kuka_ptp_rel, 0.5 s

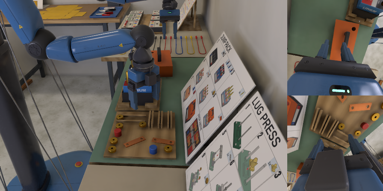R joints 6 12 88 1 -100 48, 507 -255 94, 0 1 -100, -81 -59 -1, 83. L joints 9 37 57 24 -98 81, 636 218 161, -2 -41 -91, -100 4 0, 40. Torso joints 843. Base. Camera 513 -1028 570, -1 86 -51, 100 -1 -4

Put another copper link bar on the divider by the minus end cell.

R: PTP_REL {A1 13.35, A2 -2.18, A3 -3.22, A4 -0.19, A5 5.75, A6 -8.56}
L: PTP_REL {A1 0.02, A2 0.04, A3 -0.09, A4 0.00, A5 0.03, A6 -0.03}
